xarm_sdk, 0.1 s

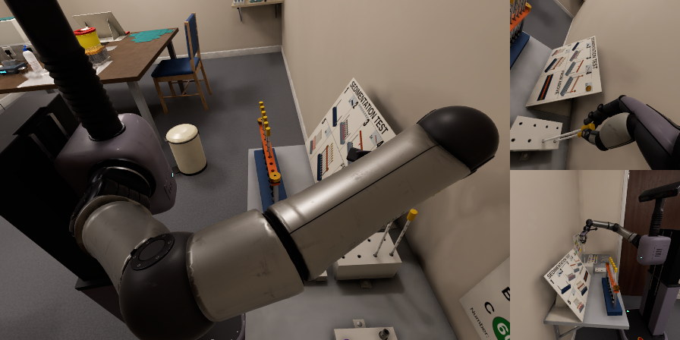R 572 -208 1094, 0 0 -100, 67 74 0, 4, tips 13 30 104, 20 45 105, 6 48 105, -8 34 50. Base. Camera 310 -466 1437, 4 74 -67, 99 -14 -9
arm.set_servo_cartesian([572.0, -207.6, 1093.9, 179.9, 0.1, 138.0])
arm.set_gripper_position(45)
arm.move_thumb(12.8, 29.9, 103.8)
arm.move_index(20.5, 45.5, 105.1)
arm.move_middle(5.9, 48.0, 104.8)
arm.move_ring(-8.3, 34.1, 49.6)
base.move(0.0, 0.0, 0.0)

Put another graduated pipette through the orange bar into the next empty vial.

arm.set_servo_cartesian([565.5, -197.3, 1141.0, 180.1, 0.0, 137.0])
arm.set_gripper_position(0)
arm.move_thumb(13.7, 40.4, 100.5)
arm.move_index(18.5, 39.6, 102.7)
arm.move_middle(5.3, 42.1, 102.0)
arm.move_ring(-8.3, 34.6, 48.1)
base.move(0.0, -0.1, 0.0)
